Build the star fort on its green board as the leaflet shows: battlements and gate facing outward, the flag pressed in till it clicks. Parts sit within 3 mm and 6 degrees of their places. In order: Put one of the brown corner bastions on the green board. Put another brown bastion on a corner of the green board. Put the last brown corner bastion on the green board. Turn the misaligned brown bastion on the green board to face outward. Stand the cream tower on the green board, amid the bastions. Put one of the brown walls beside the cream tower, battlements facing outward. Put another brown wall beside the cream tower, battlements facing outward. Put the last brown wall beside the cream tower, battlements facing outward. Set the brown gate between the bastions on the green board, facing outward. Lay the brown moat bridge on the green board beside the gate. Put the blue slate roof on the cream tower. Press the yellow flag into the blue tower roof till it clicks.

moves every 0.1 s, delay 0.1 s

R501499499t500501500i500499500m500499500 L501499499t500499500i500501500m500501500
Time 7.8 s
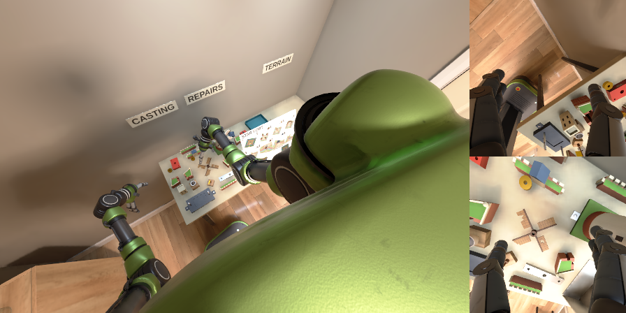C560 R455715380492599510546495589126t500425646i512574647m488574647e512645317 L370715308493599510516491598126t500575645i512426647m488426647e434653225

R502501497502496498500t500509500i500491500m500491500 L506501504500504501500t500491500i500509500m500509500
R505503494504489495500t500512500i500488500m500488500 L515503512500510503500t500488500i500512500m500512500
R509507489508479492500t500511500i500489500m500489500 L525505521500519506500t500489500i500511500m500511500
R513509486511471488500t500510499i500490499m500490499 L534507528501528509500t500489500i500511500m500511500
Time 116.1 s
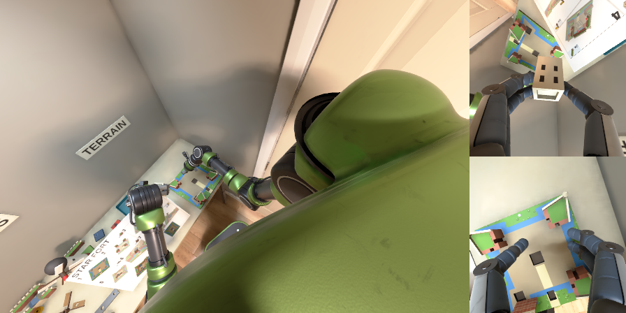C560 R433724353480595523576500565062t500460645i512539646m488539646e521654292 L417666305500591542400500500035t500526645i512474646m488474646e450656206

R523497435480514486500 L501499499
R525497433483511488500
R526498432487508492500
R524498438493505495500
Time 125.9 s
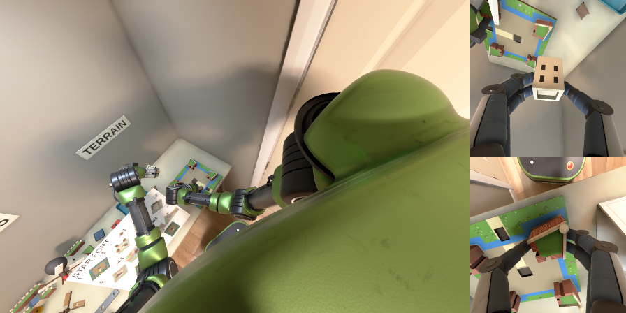C560 R441736315499600499433499426045t500469645i512531647m488531647e510652285 L395678332513587547403502524035t500526645i512474646m488474646e441654227

hold
hold
hold
hold
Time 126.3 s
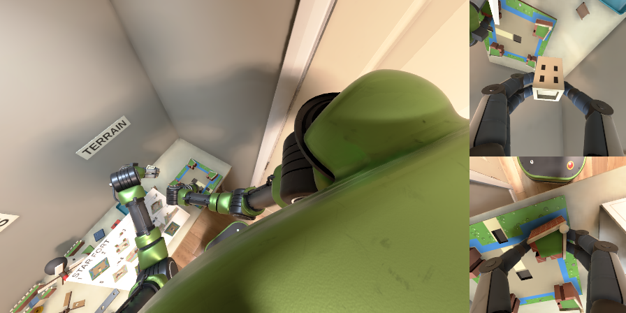C560 R441737315499600499433499426045t500469645i512531646m488531646e509652285 L395678332513587547403502524035t500526645i512474646m488474646e441654227

Rt500508499i500494499m500493499
Rt500503500i500498500m500498500
Rt500499500i500501500m500501500
Rt500498500i500502500m500502500
Rt500497500i500503500m500503500
Rt500496500i500504500m500504500
Rt500492500i500507500m500507500
hold
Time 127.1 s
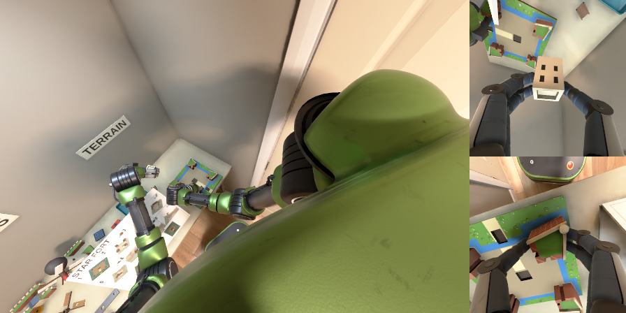C560 R441738315499600499433499426053t500465646i512535647m488534647e509652285 L395678332513587547403502524035t500526645i512474646m488474646e441654227

Rt500496500
hold
R501498500
R501487500m500501500
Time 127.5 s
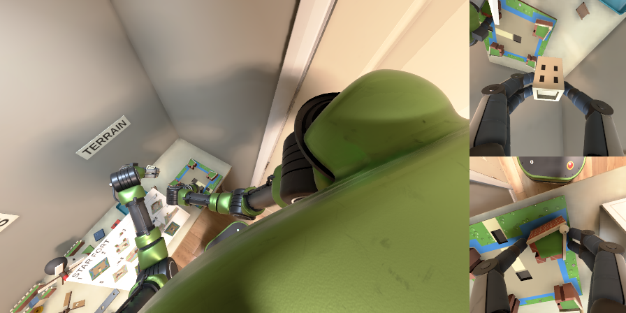C560 R441738315499600499433499426063t500459646i512540647m488539647e509652285 L395678332513587547403502524035t500526645i512474646m488474646e441654227

R502475499
R507465497502500504500
R513463495504499509500 L504499500
R523472491507500517500 L515502503500501500500
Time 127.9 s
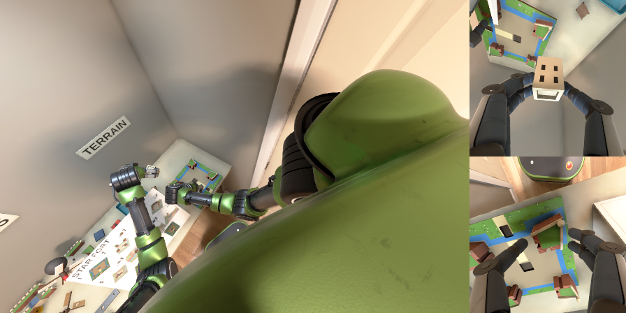C560 R442728314495600501433497426063t500459646i512540647m488540647e516654283 L395678332513587547403502524035t500526645i512474646m488474646e442654227

R531483489510500524500 L530506507500503500500
R537492487512500529500 L549511512500505500500
R539495486512500532500 L564516516500508500500
R537496486510500530500 L571523519500510500500
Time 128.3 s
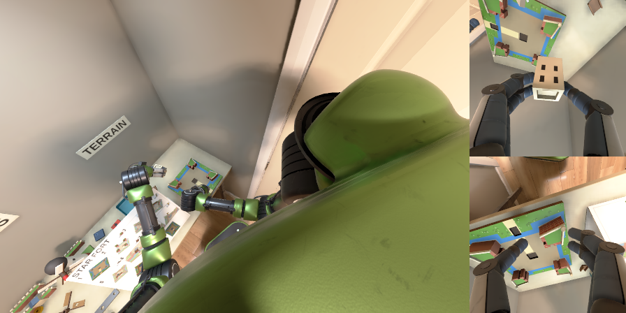C560 R452724311466593513435487425063t500459646i512540647m488540647e544655278 L408681336515587546404502528035t500526645i512474646m488474646e444654226

R533496487508500525500 L571531518500511500500
R522497491505499516500 L561544516500511500500
L547557512500511500500
L529569507501511500500
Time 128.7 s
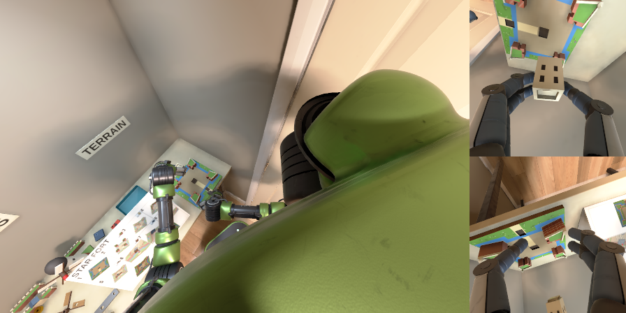C560 R459723308447582519440479423063t500459646i512540647m488540647e561652278 L428695342520588543408501540035t500526645i512474646m488474646e446655225

L515575503501510500500
L505570500501509499500
L501560498501507499500
L500545498
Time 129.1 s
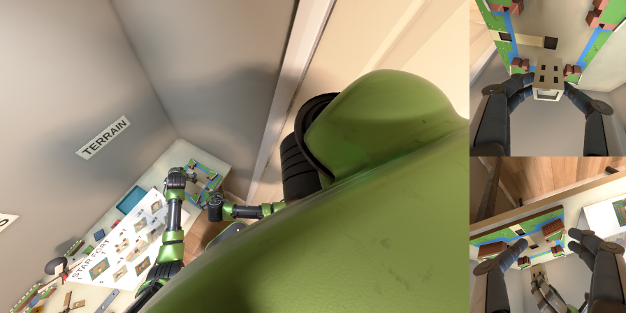C560 R460723308446582519440478423063t500459646i512540647m488540647e562652277 L433718343526587541413502550035t500526645i512474646m488474646e447654226

L500533498500502500500
L500521499
L500512499
L500506499
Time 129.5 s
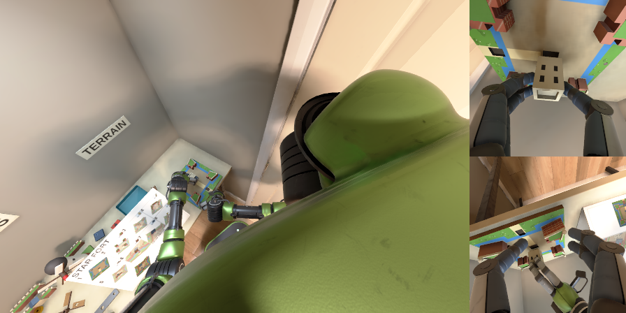C560 R460723308446582519440478423063t500459646i512540647m488540647e562652277 L433727343527587541414502551035t500526645i512474646m488474646e446654228

hold
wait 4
L499499499
hold
hold
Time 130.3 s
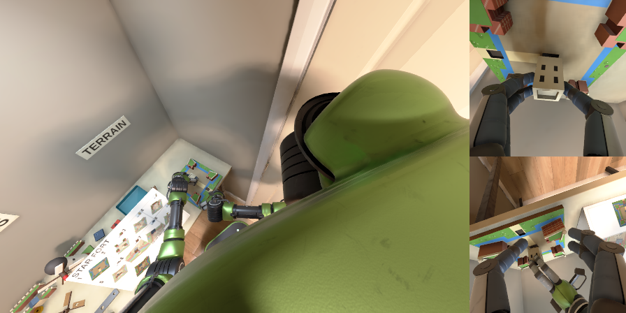C560 R460723308446582519440478423063t500459646i512540647m488540647e562652277 L433728342526587541414502551035t500526645i512474646m488474646e446654229

hold
hold
L500501499501500501500
L500503499
L500505499
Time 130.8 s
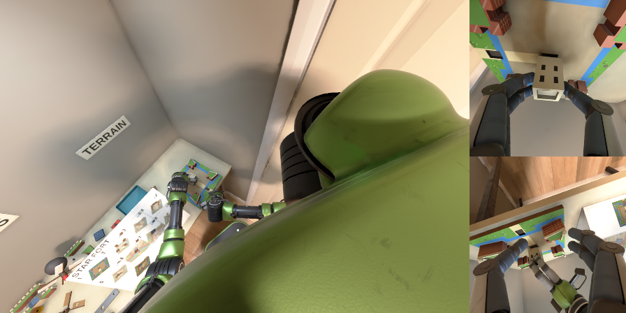C560 R460723308446582519440478423063t500459646i512540647m488540647e562652277 L432729342526587541414501551035t500526645i512474646m488474646e446654229

L500506499
L500507499
L500507499
L500506499
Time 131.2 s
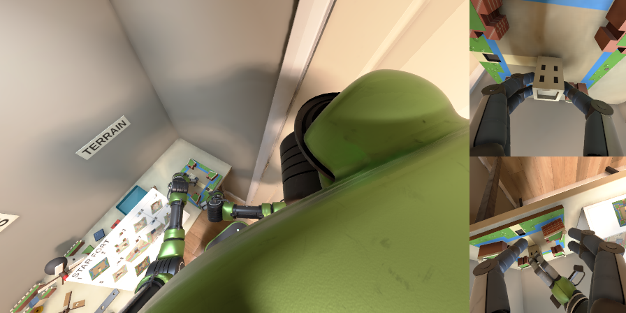C560 R460723308446582519440478423063t500459646i512540647m488540647e562652277 L432731343526587542414501551035t500526645i512474646m488474646e446654229

L500506498
L500505498i500511497m500512496
hold
hold
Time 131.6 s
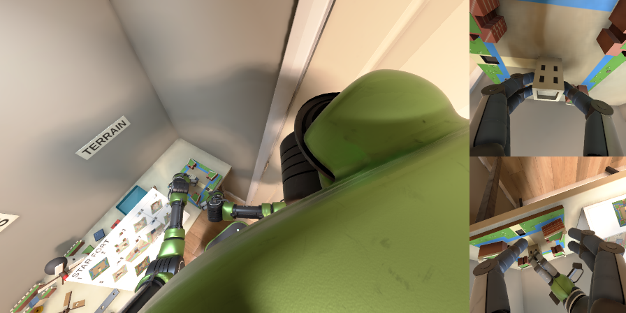C560 R459723308446582519440478423063t500459646i512540647m488540647e562652277 L432732343526587542414501551035t500526645i512474646m488474646e446654230

hold
Lt500491498i500509498m500509497
Lt500497499i500503499m500503499
L500500499t500501500i500499500m500499500
Lt500502500i500498500m500498500
Lt500503500i500497500m500497500
Lt500504500i500496500m500496500
Lt500505500i500496500m500496500
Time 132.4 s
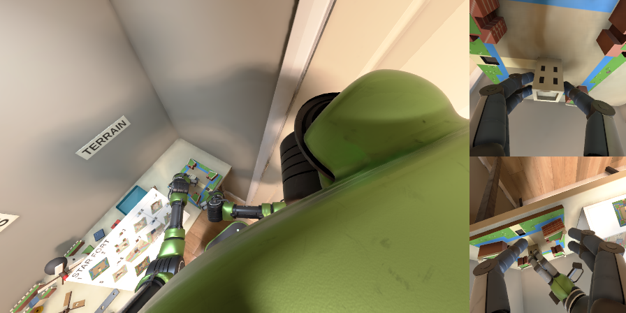C560 R460723308446582519440478423063t500459646i512540647m488540647e562652277 L432732343526587541414501551042t500530645i512471646m488471646e446654230

hold
L500496499
L500485499
L500471498500498500500
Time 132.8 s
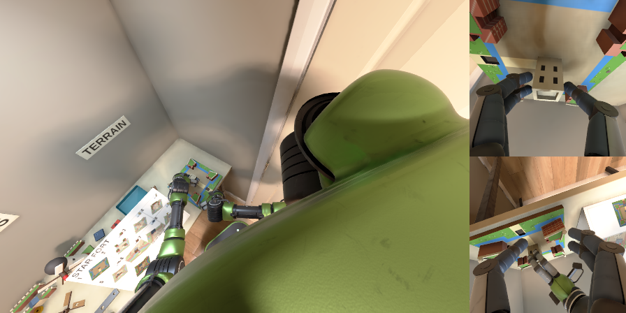C560 R460723308446582519440478423063t500459646i512540647m488540647e562652277 L432732343526587542414501551048t500533645i512468646m488468646e446654230

L501459493500489496500
L501453485499479490500t500496500i500504500m500503500
L501453477499468485500t500490500m500509500
L501457471499462482500t500494500i500504500m500504500
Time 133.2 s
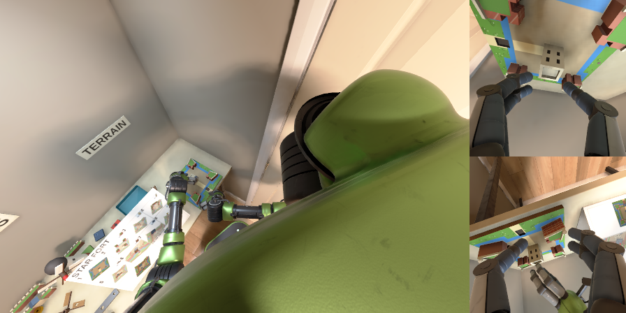C560 R460723308446582519440478423063t500459646i512540647m488540647e562652277 L433717339525585546406509534042t500530645i512471646m488471646e447655223

L500462467500459481500t500496500i500504500m500504500
L498466464500458481500t500497500i500504500m500504500
L495468462500458481500i500504500
L493470460501458481500t500500501i500500501m500499500
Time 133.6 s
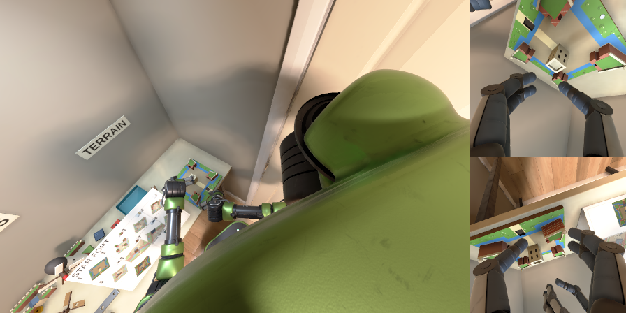C560 R459723308446582519440478423063t500459646i512540647m488540647e562652278 L432705328518581556405529488032t500525645i512475646m488476646e448656213

L490472459502457481500t500496499i500503500m500502500
L487474457502457482500t500499500i500502500m500501500
L484476456503457482500t500496499i500503499m500503500
L481478456503456483500t500501501i500501500m500501501
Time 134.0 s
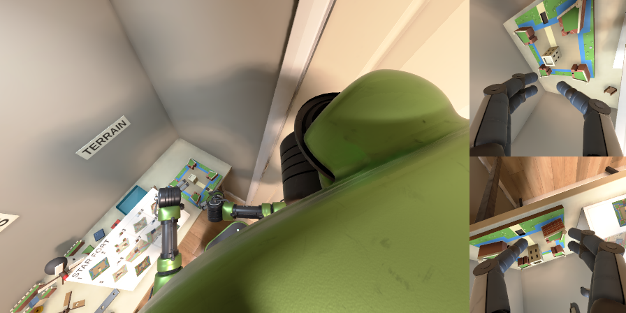C560 R459723308446582519440478423063t500459646i512540647m488540647e562652278 L428697317507577564425546452029t500523645i512477646m488477646e449656206

L477480455503456484500
L475482455503456485500
L472484454504456486500
L470486455505456486500
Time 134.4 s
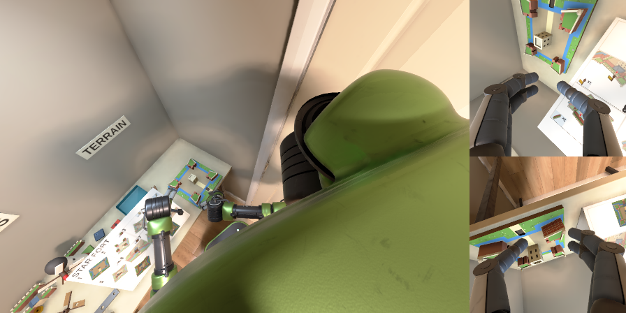C560 R459723308446582519440478423063t500459646i512540647m488540647e562652278 L420690302487574566467559427029t500523646i512477646m488478647e452655197

L468487455505456487500
L468489455505456488500
L467491455505455489500
L467493455505455489500
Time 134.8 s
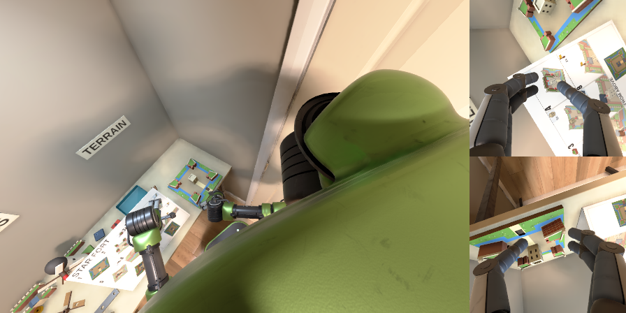C560 R459723308446582519440478423063t500459646i512540647m488540647e562652278 L409686287467574558515565426029t500524646i512477646m488478647e456653191

L467495456505455490500
L467496456505455490500
L467497456505455491500
L468498455505454492500
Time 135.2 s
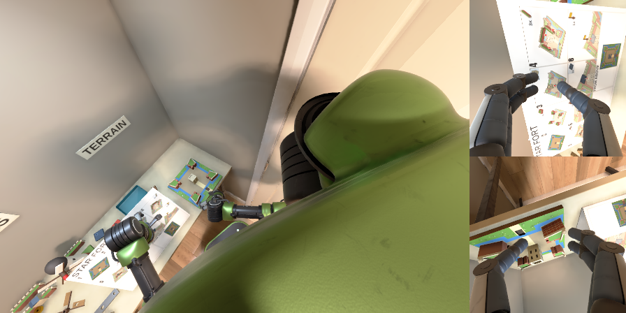C560 R459723308446582519440478423063t500459646i512540647m488540647e562652278 L396684270448577538560564453029t500524646i512477646m488478647e464652190

L468499454505454492500
L469500453505454493500
L470501452505454494500
L472501450505454494500
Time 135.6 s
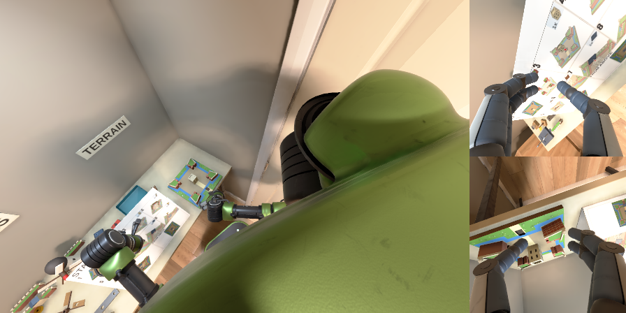C560 R459723308446582519440478423063t500459646i512540647m488540647e562652278 L385684254441580513580560495029t500524646i512477646m488478647e468652195

L473502448506454495500
L474503446507455497500
L476505445507455498500
L477507444508454500500
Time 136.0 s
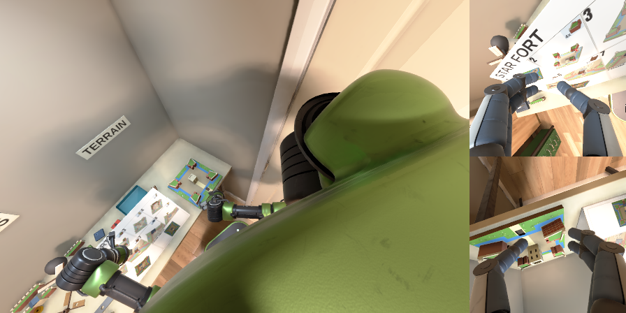C560 R460723308446582519440478423063t500459646i512540647m488540647e562652278 L377685236445583489574554541029t500524646i512477646m488478647e470653201

L478511444508454501500
L479514444509454503500
L480519445510455505500
L480524447510456507500
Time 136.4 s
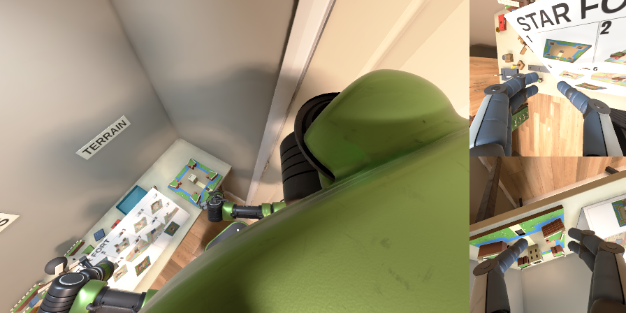C560 R460723308446582519440478423063t500459646i512540647m488540647e562652278 L369690217454584471541549577029t500524646i512477646m488478647e471653208

L480529448510456509500
L481532450511456510500
L482535451511457512500
L482537452512457513500
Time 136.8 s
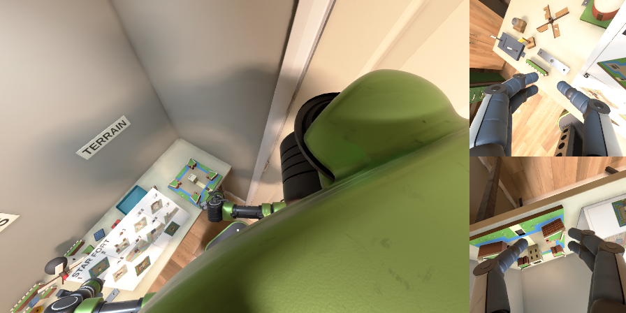C560 R460723308446582519440478423063t500459646i512540647m488540647e562652278 L363700200464584461492539592029t500524646i512477646m488478647e470653213

L483539453512458514500
L483541454513458514500
L484542457513458515500
L485543459513459515500
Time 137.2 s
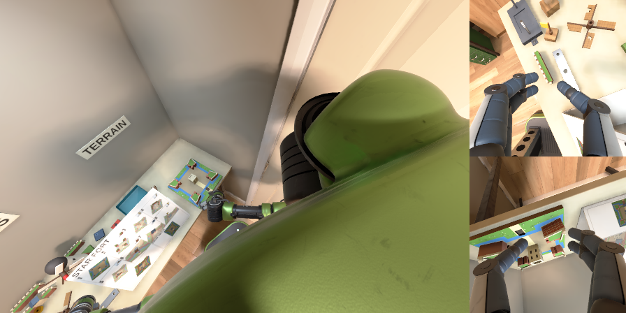C560 R460723308446582519440478423063t500459646i512540647m488540647e562652278 L358714185471586457444521580029t500524646i512477646m488478647e467654215

L488541466512464515500
L491537474510471513500
L495530484507481509500
L498523491504489505500
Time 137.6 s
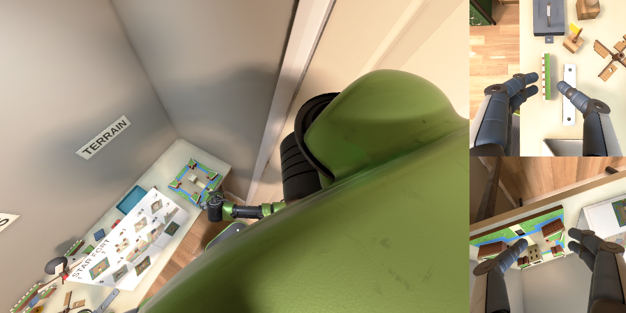C560 R460723308446582519440479423063t500459646i512540647m488540647e562652278 L354725176474587458419504558029t500524646i512477646m488478647e463655216

L500515496
L500509499500498501500
L500504500
hold
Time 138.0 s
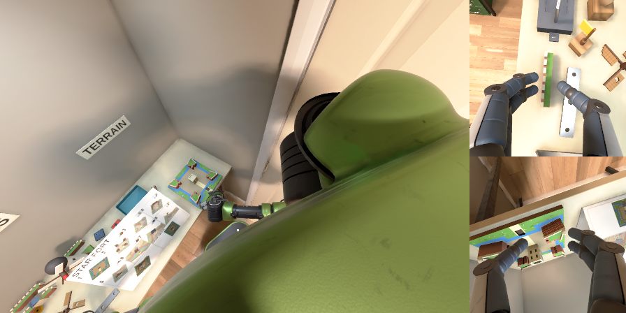C560 R460723308446582519440479423063t500459646i512540647m488540647e562652278 L354730174474587458415500552029t500524646i512477646m488478647e461655215

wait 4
L501500501
hold
hold
hold
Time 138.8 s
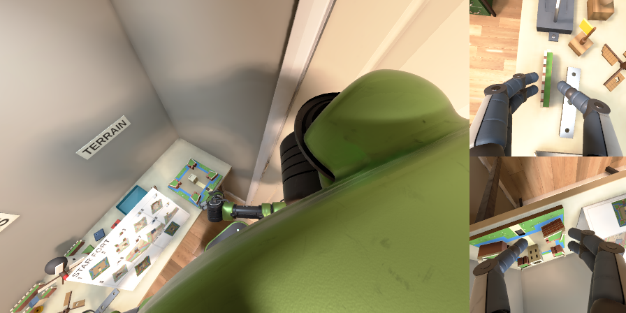C560 R460723308446582519440479423063t500459646i512540647m488540647e562652278 L354731174474587458415500552029t500524646i512477646m488478647e461655215

L501505500
L501511499
L501517499
L501519499
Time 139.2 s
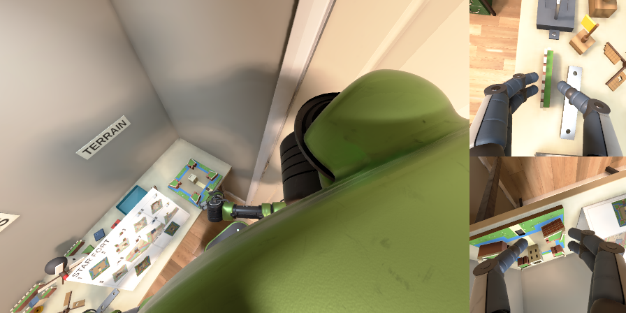C560 R460723308446582519440478423063t500459646i512540647m488540647e562652278 L354734174474587458415500552029t500524646i512477646m488478647e460655215

L501520500
L501519500
L501515500
L501511500t500495500i500504500m500505500
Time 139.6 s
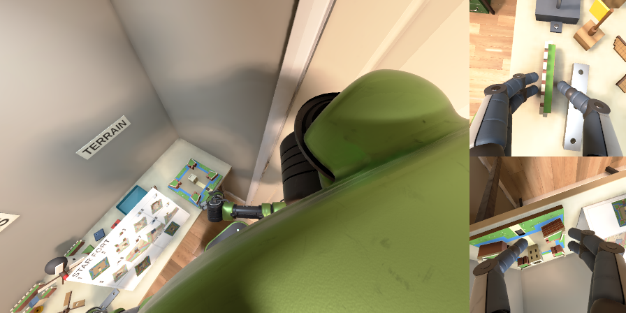C560 R460723308446582519440479423063t500459646i512540647m488540647e562652278 L354740174474587458415500552029t500524646i512477646m488478647e458655214

Lt500494500i500510500m500506500
L501503500501499500500i500505500
Lt500494500i500505500m500506500
Lt500497499i500501499m500502499
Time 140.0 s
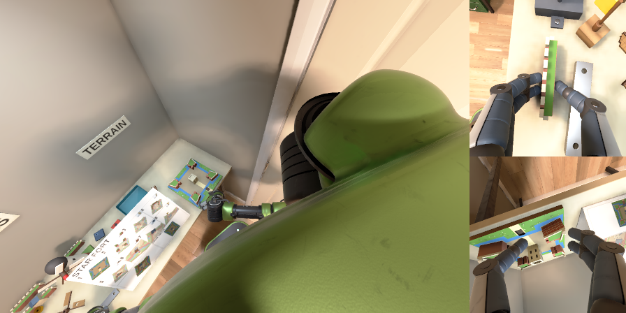C560 R460723308446582519440479423063t500459646i512540647m488540647e562652278 L354742174475587459414500552017t500518646i512484647m488483647e457655214

L500500500500500500500t500493497i500505498m500505498
Lt500490496i500508498m500508497
Lt500490496i500508498
Lm500509497
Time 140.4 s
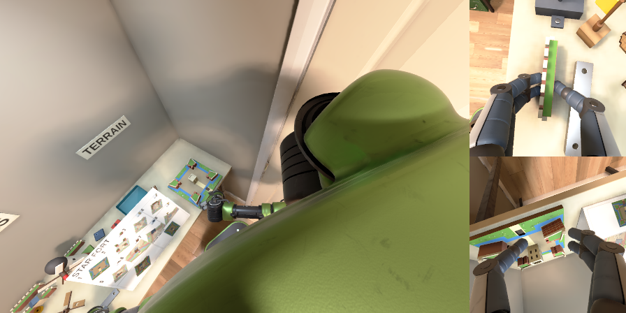C560 R460723308446582519440479423063t500459646i512540647m488540647e562652278 L354742174475587459414500552013t500515645i512485646m488485646e457655214

Li500508497
L501499499
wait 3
R514500504500504500500 L504488503501502498500
R530500509500509500500 L509476508501504495500
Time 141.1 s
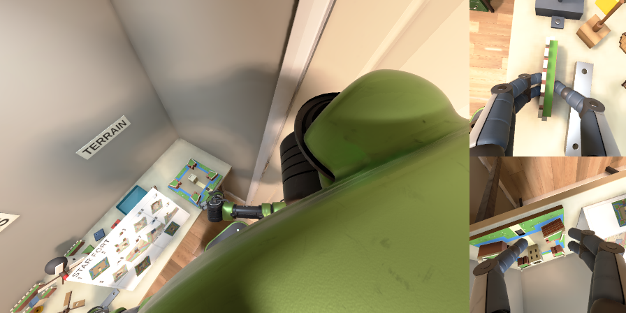C560 R460723308446582519440478423063t500459646i512540647m488540647e562652278 L354742174475588459414500552013t500515645i512485646m488485646e457655214

R551500515500516500500 L520463520502509488500
R564500518500521500500 L534458531503513481500
R564500518500521500500 L544458541504516476500i500508497
R555500515500517500500 L549461547505516474500t500489496i500509497m500510497
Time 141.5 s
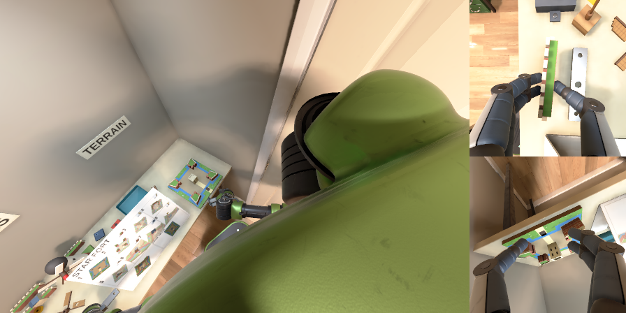C560 R476723313451582528427478435063t500459646i512540647m488540647e571649275 L361731182483592463421510561013t500515645i512485646m488485646e463655215

R535500510500511500500 L548465551504517473500t500488495i500511496m500511496
R517499505 L547469554504518474500t500487495
L545472557504519475500
L544475560504520476500
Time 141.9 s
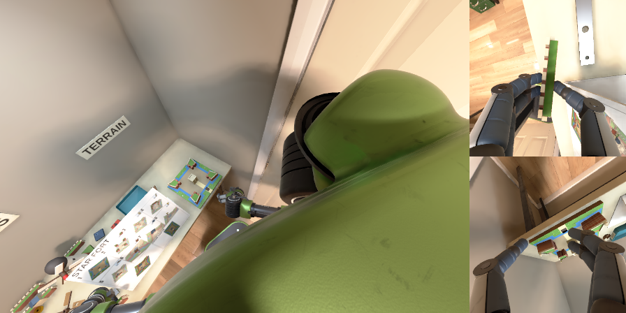C560 R487723317454582534420478445063t500459646i512540647m488540647e577645270 L377719199504595469440527576013t500515645i512485646m488485646e470653214

L544477562504520477500
L545479563505521479500
L545481563505522481500
L546483564506524483500
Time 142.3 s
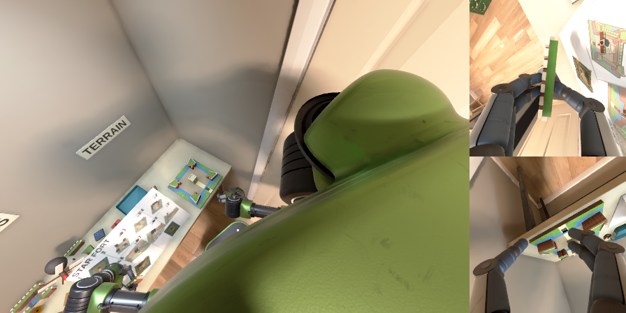C560 R487723317454582534420478445063t500459646i512540647m488540647e578645270 L394711222521593470471536589013t500515645i512485646m488485646e472653206

L546485564507524485500
L547487564509525487500
L548489563511525490500
L550490563512525492500
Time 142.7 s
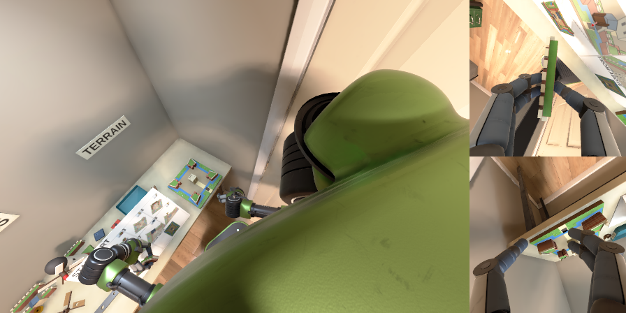C560 R487723317454582534420478445063t500459646i512540647m488540647e578645270 L409706243526592470502531595013t500515645i512485646m488485646e468653199

L551491563514524494500
L551491563515524495500
L550491563516523497500
L549492564517523500500
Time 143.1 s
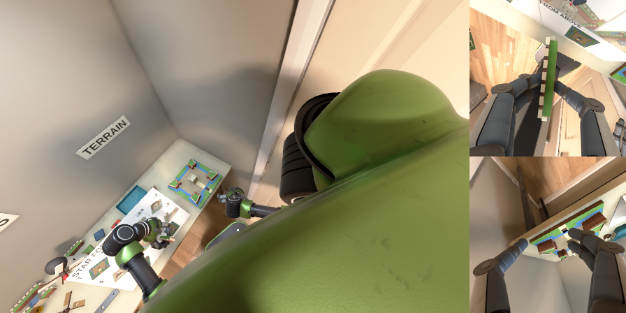C560 R487723317454582534420478445063t500459646i512540647m488540647e578645270 L423703261523594476527518595013t500515645i512485646m488485646e464653195

L546495566518521503500
L541499568519519506500
L531506571520515511500
L519514573520511515500
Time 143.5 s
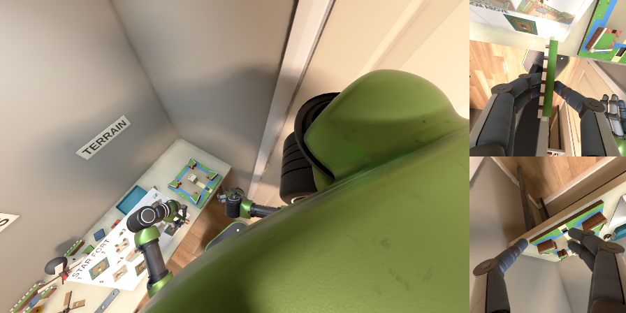C560 R487723317454582534420478445063t500459646i512540647m488540647e578645270 L437702282514598489548503587013t500515645i512485646m488485646e457654194

L503522573519506520500
L490528571517502524500
L479533566516498527500
L474536561515496529500
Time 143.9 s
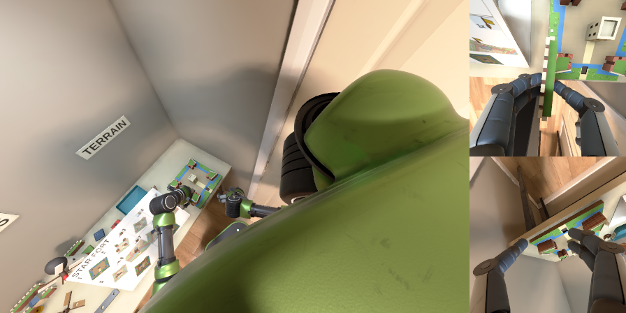C560 R487723317454582534420478445063t500459646i512540647m488540647e578645270 L437710306491599507554499584013t500515645i512485646m488485646e451655202

L475537551513496527500
L479534540511497524500
L486530526508498517500
L492524514506499510500
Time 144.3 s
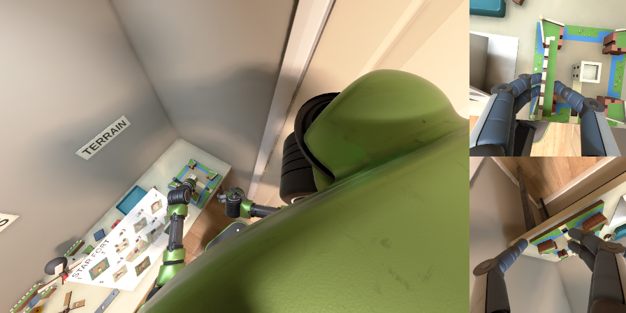C560 R487723317454582534420478445063t500459646i512540647m488540647e578645270 L428722323460590519550504586013t500515645i512485646m488485646e448656213

L496518506504500505500
L498512502
Lt500492497i500508497m500508497
hold
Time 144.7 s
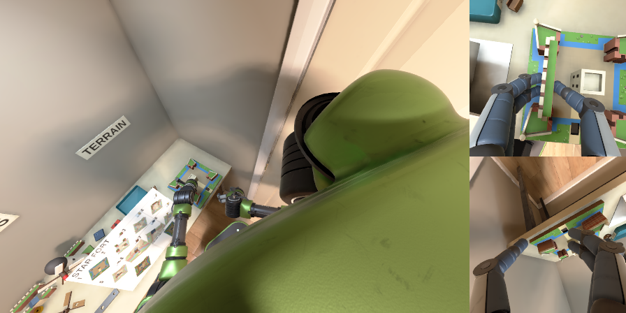C560 R487723317454582534420478445063t500459646i512540647m488540647e578645270 L427727325457587522550503587013t500515645i512485646m488485646e448656215

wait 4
L500500498
hold
hold
hold
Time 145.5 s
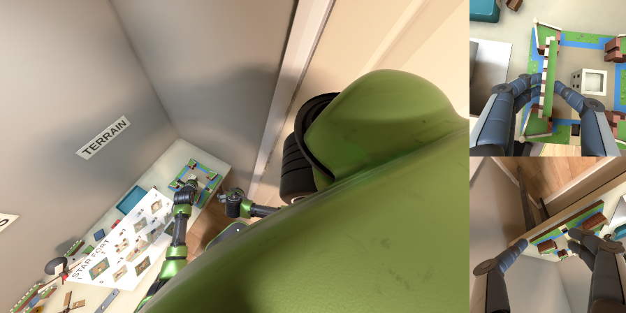C560 R487723317454582534420478445063t500459646i512540647m488540647e578645270 L427728325457587522550503587013t500515645i512485646m488485646e448656214

hold
L500501498
L500504497500500501500
L500506497
L500507497
L500506498
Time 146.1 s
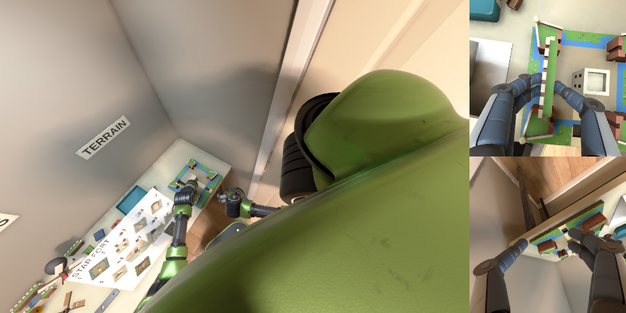C560 R487723317454582534420478445063t500459646i512540647m488540647e578645270 L427729325456587522550503587013t500515645i512485646m488485646e448656214

L500506499
L500507499
L500507499
L500507499
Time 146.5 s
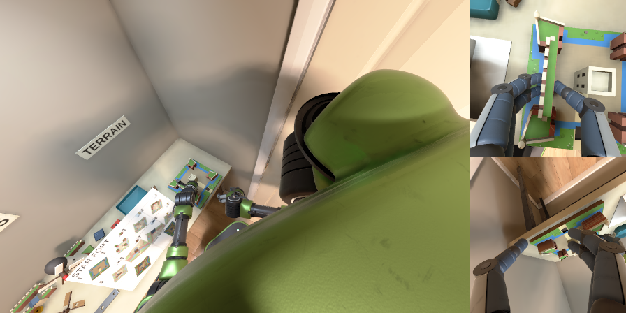C560 R487723317454582534420478445063t500459646i512540647m488540647e578645270 L426732325456587522550503587013t500516645i512485646m488485646e448656215

L500507499
L500507499
L500507499
L500506499
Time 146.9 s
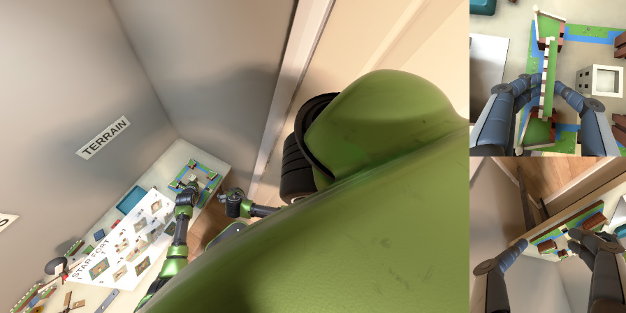C560 R487723317454582534420478445063t500459646i512540647m488540647e578645270 L426734324456587522550503587013t500516645i512485646m488485646e448656216

L500507499
L500507499
L500507499
L500507499
